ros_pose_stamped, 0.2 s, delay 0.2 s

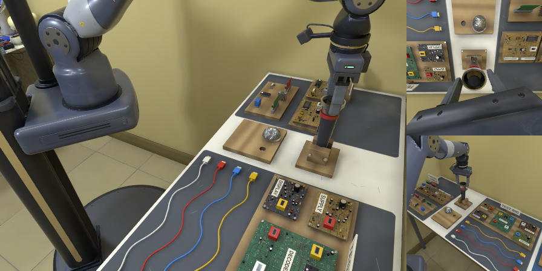R 579 -349 180, 0 0 -100, 57 82 0, 60. Base. Camera 131 -755 515, 25 75 -61, 93 -35 -6
pose: {position: {x: 0.5787, y: -0.3487, z: 0.1802}, orientation: {x: 0.298, y: 0.955, z: 0.000, w: 0.002}}
gripper: {position: 0.0598}
base: {forward: 0.0000, left: 0.0000, turn_left: 0.000}

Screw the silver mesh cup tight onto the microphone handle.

pose: {position: {x: 0.5787, y: -0.3487, z: 0.1803}, orientation: {x: -0.150, y: 0.989, z: -0.002, w: 0.001}}
